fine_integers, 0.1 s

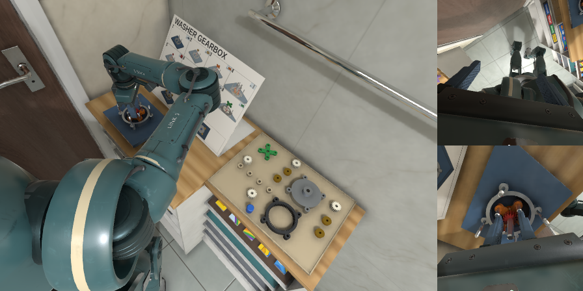R 521 -108 52, 0 -1 -100, -100 3 0, 30. L 240 243 453, 0 0 -100, 0 -100 0, 110. Base. Camera -56 -344 679, 57 -7 -82, -2 -100 8
52052,-10795,5208,21865,-22457,164,2973,24047,24305,45344,31411,11,-1,11000,0,0,0

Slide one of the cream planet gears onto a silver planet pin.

52055,-10806,5482,21870,-22470,168,3673,24051,24306,45343,31411,12,-1,11000,0,1,2
